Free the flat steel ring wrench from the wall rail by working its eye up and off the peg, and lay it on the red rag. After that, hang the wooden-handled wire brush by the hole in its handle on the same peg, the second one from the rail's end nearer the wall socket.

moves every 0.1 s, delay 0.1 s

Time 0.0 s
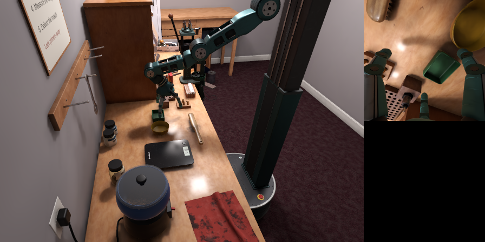C537 R479682523500600500402500483148t500416653i573542653m427542653e522599525

hold
R495497499499501501500t500506500i495497500m505497500
R488493499497503504500t500512500i490494500m510494500
R479487497495504507500t500511500i490494500m510494500
R470481495493505510500t500509500i491495500m509495500
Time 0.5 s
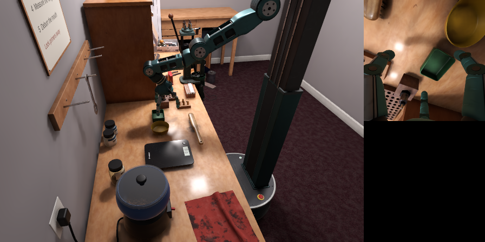C537 R474679522494600496401494486130t500427653i563537653m437537653e521598527

R463475493491507512500t500506500i491495500m509495500
R461472492490507513500t500505500i491495500m509495500
R462469490490507513500t500505500i491495500m509495500
R463466488490507512500t500507500i491495500m509495500
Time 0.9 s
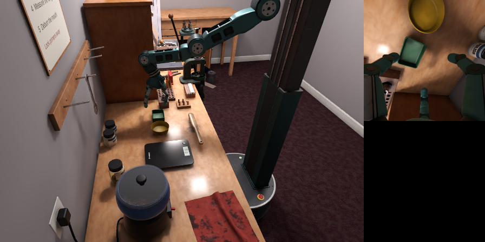C537 R456666518475595483403474499109t500434653i553531653m447531653e519593529

R467464485489506512500t500508500i490494500m510494500
R470463482487506512500t500508500i490494500m510494500
R475465478483508513500t500508500i490494500m510494500
R481467472480508514500t500508500i490494500m510494500
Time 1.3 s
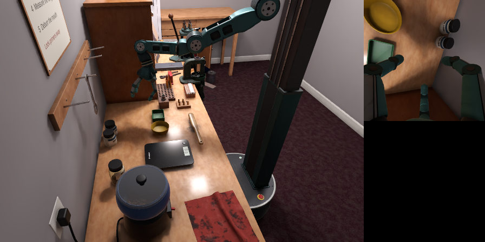C537 R442650510455584469411458516084t500444653i541524653m459524653e518593531

R491471467479508514500t500508500i489494500m511494500
R498473463478509515500t500510500i495497500m505497500
R503475461477511515500t500512500i496497500m504497500
R505475459477512514500t500512500
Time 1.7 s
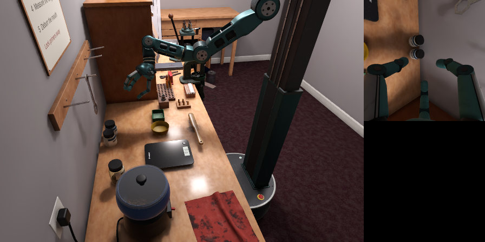C537 R439637494434559454425450544062t500457653i532519653m467519653e529608530

R505474458478513513500t500503499i493496498m507496498
R504473458478514512500t500508498i487492496m513492496
R503472458478515510500t500503500i501500500m499500500
R502470459478515510500
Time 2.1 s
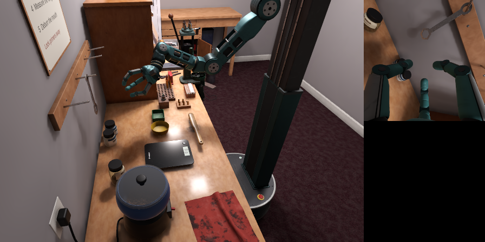C537 R441623475416531455446459573043t500466652i524514651m476514651e542619523

R500469460478515509500t500499501
R498468461477515508500
R493468464478515507500
R487471468480514505500
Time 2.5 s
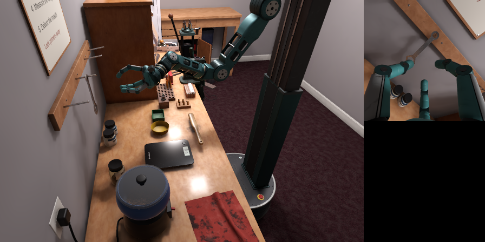C537 R439609459405507470469483594053t500465653i530518652m470518652e547621514

R485476475484511503500
R486482483489509502500
R491489491493505501500
R497496497
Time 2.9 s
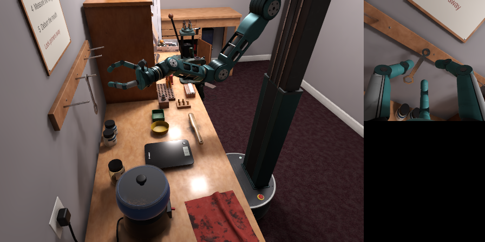C537 R434600450402500482482500598054t500465653i530518653m470518652e544617507

hold
hold
R500500500
R499503500
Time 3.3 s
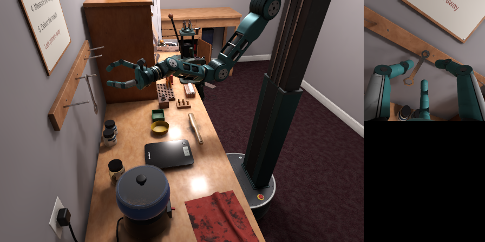C537 R434600451402500482482500598054t500465653i530518653m470518652e544617507

R499510500e500509500
R500518500e500518500
R500522500e501522500
R500520500e500521500
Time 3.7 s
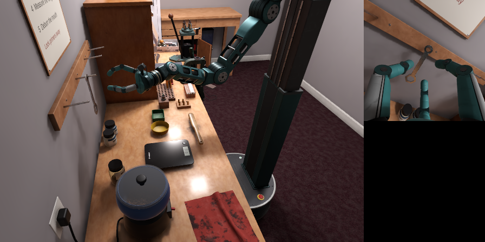C537 R433607450402500482482500598054t500465653i530518653m470518652e544623507

R500516500e500519499
R500507500e500510499
hold
hold
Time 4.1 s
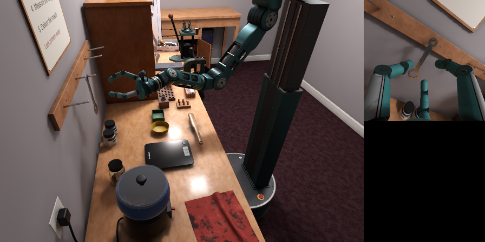C537 R433611450402500482482500598054t500465653i530518653m470518652e544628507

hold
hold
R492504499
R484507497501501500500
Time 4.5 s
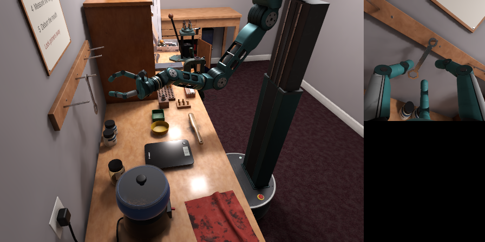C537 R432612450402500482482500598054t500465653i530518653m470518652e543627507

R475509495
R469510493
R470507495
R476504496
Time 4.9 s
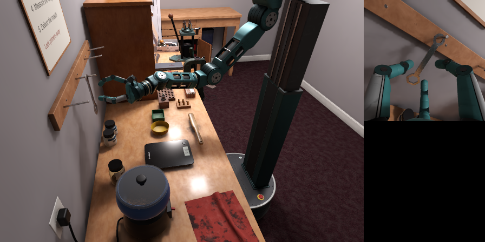C537 R420616448401500483483500599054t500465653i530518653m470518652e534617503

R482502497
R486500499
R492500499
hold
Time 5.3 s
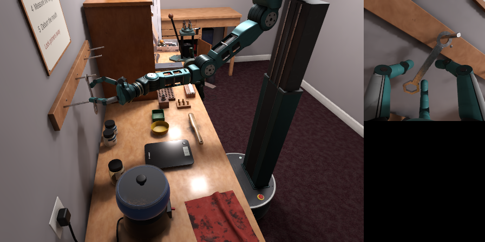C537 R414616447401500483483499599054t500465653i530518653m470518652e527608501

hold
R500499500
Rt500510500i495497500m505497500
Rt500507502
Rt500510500
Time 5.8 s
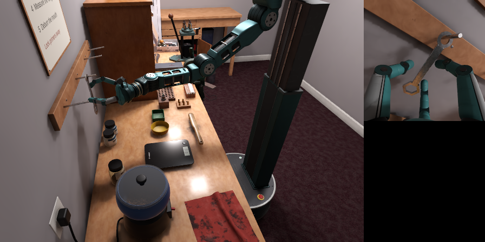C537 R414616447401500483483499599047t500470653i528516653m472516653e527608501

Rt500512498
Rt500514497
Rt500513497
Rt500512497
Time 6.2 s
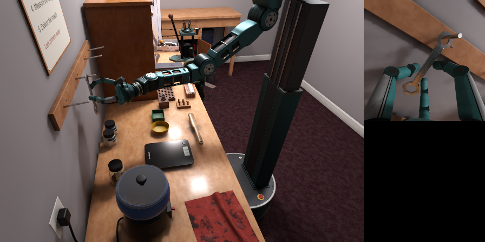C537 R414616447401500483483499599033t500484652i526515652m474515652e527608501

Rt500512497
Rt500512497i499499500m502499500
Rt500513495
Ri497498499m504498499
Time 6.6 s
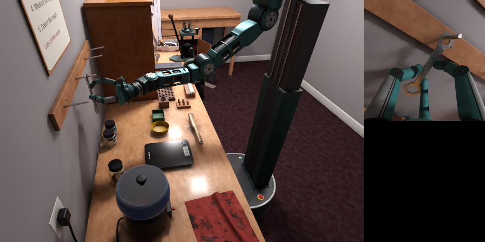C537 R414616447401500483483499599033t500487653i527515653m473515653e527608501

Ri495497498m505497498
Ri494497498m506496497
R502500500
R507497501
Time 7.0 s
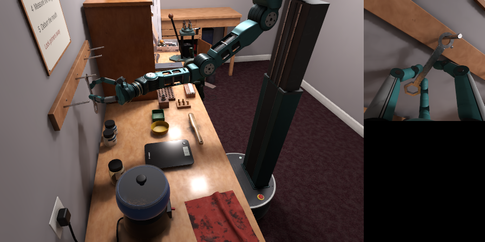C537 R414616447401500483483499599032t500488653i526515653m474515652e528609501

R514494501
R520493502
R524494504
R525495505
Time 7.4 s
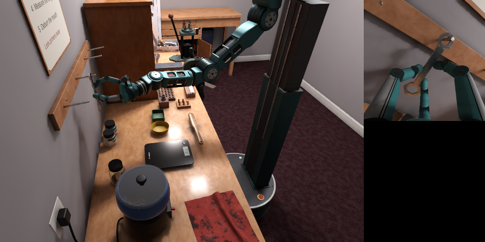C537 R420614448401501483483499599032t500488653i526515653m474515652e535619504

R524495504501500501500
R522497501505499505500
R521499499510497511500
R524501496516496516500
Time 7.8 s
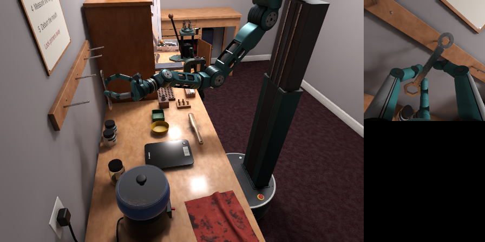C537 R431613449402496482482493598031t500488653i526515653m474515652e543627506

R527502492519495518500
R529502489521494519500
R529502487521493520500
R528503484520493520500
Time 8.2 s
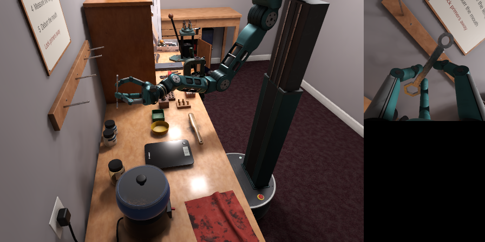C537 R443613445408477469481459589031t500487653i526515653m474515652e551633509

R527503482520493520500
R525503481520493520500
R524503480520492520500
R523502478520492520500
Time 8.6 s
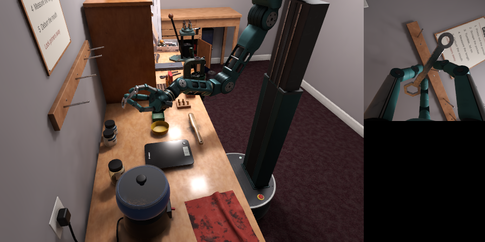C537 R455614436422462450489430570031t500487653i526515653m474515652e555636509

R522502477520492520500
R521503477519492521500
R521503477519491521500
R520503477519491521500
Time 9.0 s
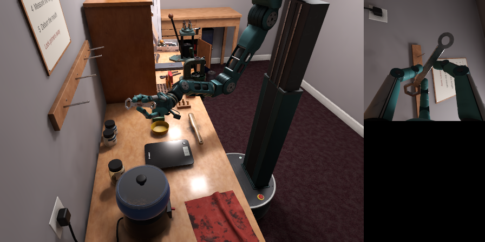C537 R466616425442459430507412546031t500487653i526515653m474515652e555635508

R519503477518491521500
R519503476518491521500
R519503476518490521500
R518504477518490521500
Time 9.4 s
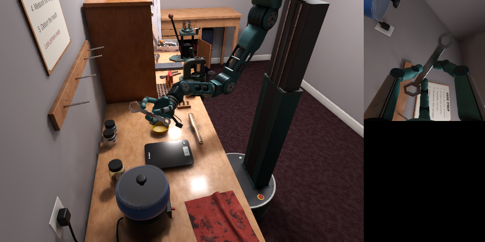C537 R475617414466466412532408523031t500487653i526515653m474515652e554633505

R518504477518490521500
R518504476517490521500
R517504476517490521500
R517504477517489521500
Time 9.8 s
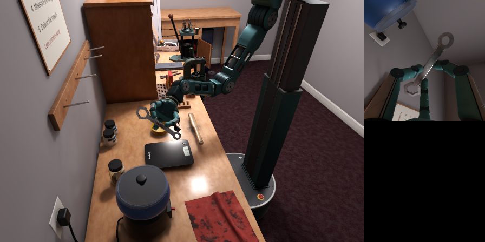C537 R484620404489484402559419507031t500487653i526515653m474515652e551630499

R518504477517489521500
R517505477517489521500
R517505478516489521500
R518504478516488521500
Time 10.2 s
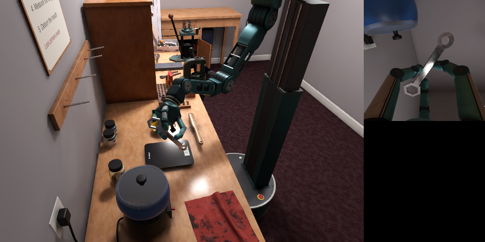C537 R492623393508509401581442501031t500487653i526515653m474515652e549624492

R518505478516488521500
R517506479516488521500
R518506479517488521500
R519506479516488521500
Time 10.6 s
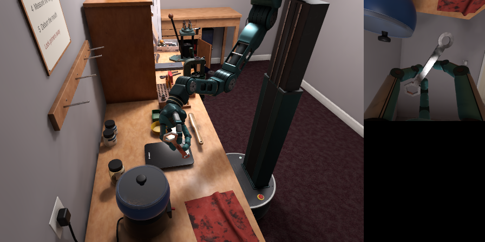C537 R500627384518538409595470507031t500487653i526515653m474515652e549617483

R519507480516488521500
R519508481516488521500
R519507481516488521500
R519508482516488520500
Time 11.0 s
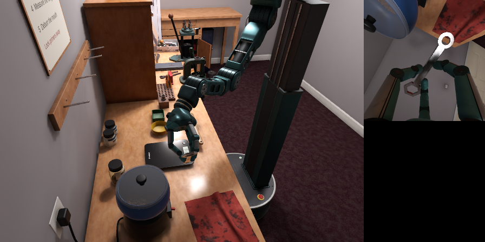C537 R508631375517565426598499521031t500487653i526515653m474515652e553610473

R520508484516487520500
R520508485515487520500
R520507486515487521500
R521507487516486521500
